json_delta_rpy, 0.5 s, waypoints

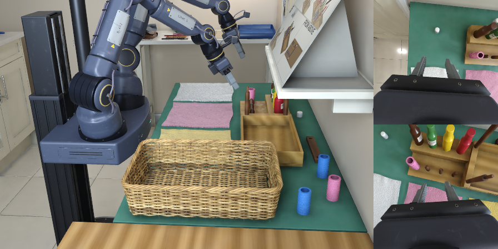R 491 133 132, 49 16 -86, 32 -95 1, 46. L 522 433 175, 42 0 -91, 0 -100 0, 49. Base. Camera 523 -1398 611, -13 91 -39, 99 12 -4

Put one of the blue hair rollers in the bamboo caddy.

{"right": {"position": {"x": -4.7, "y": -193.7, "z": 18.6}, "rotation": {"roll": 1.6, "pitch": -2.7, "yaw": -9.8}}, "left": {"position": {"x": 0.0, "y": 0.1, "z": 0.0}, "rotation": {"roll": 0.1, "pitch": 0.0, "yaw": 0.0}}, "base": {"forward": 0.1, "left": 0.2, "turn_left": 0.0}}
